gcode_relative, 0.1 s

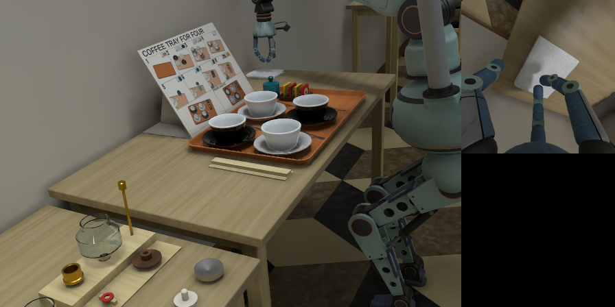R 605 -247 828, -1 5 -100, -1 100 5, 45, tips 0 -68 147, 10 6 147, -10 6 147. Base. Camera -274 1496 1305, 49 -77 -41, -86 -49 -11

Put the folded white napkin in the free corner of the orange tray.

G91 G1 X-0.2 Y1.8 Z-11.8 A0.0 B0.0 C-0.3 S44.5
